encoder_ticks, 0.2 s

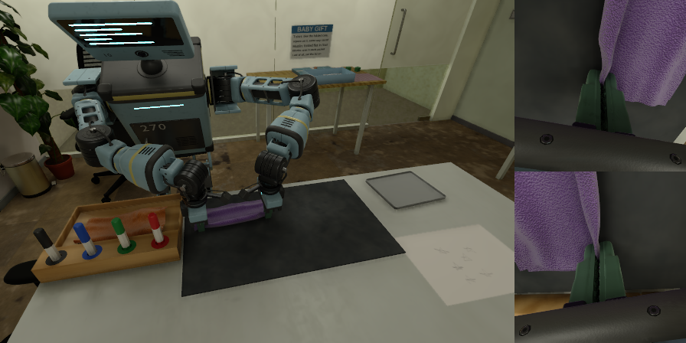R joints 115 -13 -93 50 92 -88 -31, 525 110 768, -14 -2 -99, 99 7 -14, 2. L joints 135 50 -122 95 103 -74 134, 509 325 768, -15 -1 -99, -98 -8 15, 3. Torso joints 323. Base. Camera 1127 186 1351, -82 14 -55, 18 98 -2
3351,1897,985,2612,3093,1044,1692,2,3582,2620,661,3131,3216,1210,3573,3,323,0,0,2048

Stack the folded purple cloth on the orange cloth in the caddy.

3355,1900,989,2620,3095,1039,1696,1,3586,2624,661,3137,3218,1202,3576,1,323,0,0,2048
